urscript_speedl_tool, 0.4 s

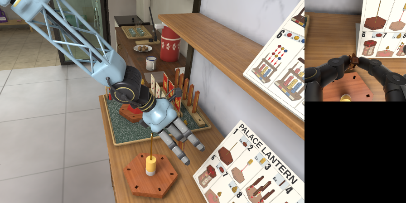R 119 525 576, 65 75 12, 24 -6 -97, 8, tips 0 -19 174, 30 95 176, 0 12 175, -30 108 170. Base. Camera 1533, 2 57 82, 100 -3 0

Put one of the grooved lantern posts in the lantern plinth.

speedl(in_tool([-0.057, 0.121, -0.060, 0.02, -0.04, -0.02]), a=5)
rq_move(255)
set_thumb([0.000, 0.000, 0.000])
set_index([0.000, 0.000, 0.000])
set_middle([0.000, 0.000, 0.000])
set_ring([0.000, 0.000, 0.000])
set_base([0.000, 0.000, 0.000])
